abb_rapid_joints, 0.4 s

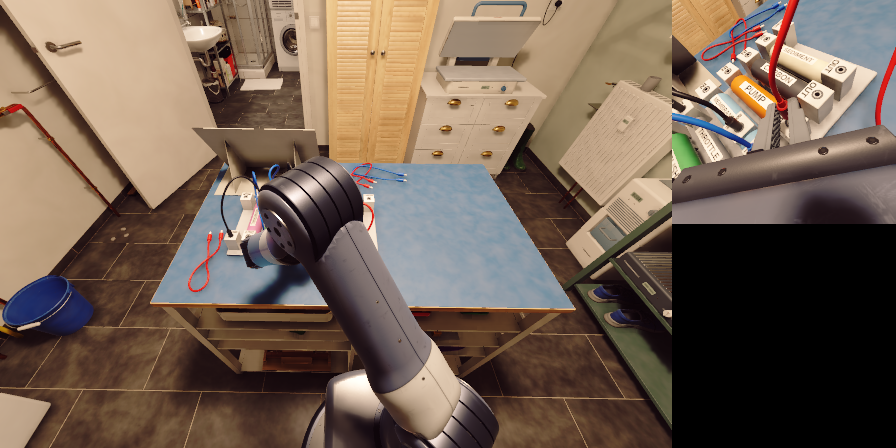R joints -47 49 89 -74 65 -48, 528 220 108, 70 -52 -48, -60 -80 0, 12. Torso joints 517. Base. Camera 20 156 692, 68 1 -74, 2 -100 0
MoveAbsJ [-47.2,48.7,89.1,-73.7,65.2,-47.6], vmax, fine, tool0;
g_MoveTo 12.4;
Set_torso [516.9];
Set_base [0.0,0.0,0.0];

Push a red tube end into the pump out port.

MoveAbsJ [-47.3,48.8,89.2,-74.0,65.3,-46.9], vmax, fine, tool0;
g_MoveTo 0.0;
Set_base [0.0,0.2,0.0];
